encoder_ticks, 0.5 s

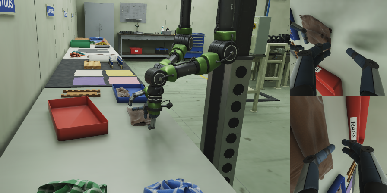R joints -50 -10 84 -13 -65 55, 410 0 881, 82 -1 -57, 57 0 82, 17, tips 0 -17 145, 12 16 147, -12 16 146. L joints 11 -11 90 -4 -78 -100, 369 203 874, 0 -59 -81, 0 81 -59, 40, tips 0 29 146, 12 -28 147, -12 -28 147. Torso joints 830. Base. Camera 637 1257 1316, -22 -93 -29, -98 21 4
1479,1932,3008,1899,1309,2673,17,0,-17,145,12,16,147,-12,16,146,2172,1921,3078,2001,1155,906,40,0,29,146,12,-28,147,-12,-28,147,830,0,0,2048

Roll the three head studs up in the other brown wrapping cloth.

1488,1950,2953,1878,1357,2679,16,0,-17,145,12,16,147,-12,16,146,2172,1921,3077,2001,1155,906,40,0,29,146,12,-28,147,-12,-28,147,830,0,0,2048
